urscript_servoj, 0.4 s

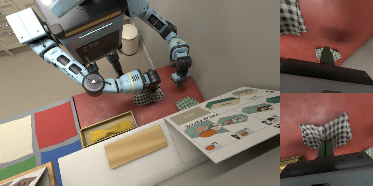R joints 92 -15 -99 60 -98 79 -90, 434 149 79, 0 0 -100, 23 97 0, 2. L joints 41 43 -23 102 45 -87 13, 514 342 87, 34 -8 -94, 22 98 0, 0. Torso joints 484. Base. Camera 650 -111 964, -26 21 -94, 54 84 4
servoj([1.6144, -0.2586, -1.7295, 1.0500, -1.7133, 1.3731, -1.5713]) # right
rq_move(250) # right
servoj([0.7121, 0.7497, -0.3965, 1.7873, 0.7935, -1.5192, 0.2298]) # left
rq_move(255) # left
set_torso([0.484])
set_base([0.000, 0.000, 0.0000])

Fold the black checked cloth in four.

servoj([1.5738, -0.2641, -1.7625, 1.0632, -1.7420, 1.3395, -1.5392]) # right
rq_move(255) # right
